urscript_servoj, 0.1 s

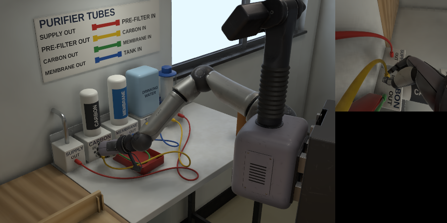R joints 109 18 41 93 -162 -48 74, 643 -45 41, 61 -41 -68, 70 69 21, 3, tips 13 28 105, 13 50 106, 5 38 53, -8 36 47. Torso joints 744. Base. Camera -151 869 767, 45 -79 -42, -87 -49 -1
servoj([1.9036, 0.3113, 0.7188, 1.6304, -2.8347, -0.8301, 1.2979])
rq_move(245)
set_thumb([0.013, 0.028, 0.105])
set_index([0.013, 0.050, 0.106])
set_middle([0.005, 0.038, 0.053])
set_ring([-0.008, 0.036, 0.047])
set_torso([0.744])
set_base([0.000, 0.000, 0.0000])

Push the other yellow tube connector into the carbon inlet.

servoj([1.9528, 0.3022, 0.6640, 1.5936, -2.7937, -0.6205, 1.1767])
rq_move(255)
set_thumb([0.014, 0.041, 0.101])
set_index([0.015, 0.038, 0.101])
set_middle([0.005, 0.037, 0.053])
set_ring([-0.008, 0.035, 0.047])
set_base([0.000, 0.000, -0.0001])
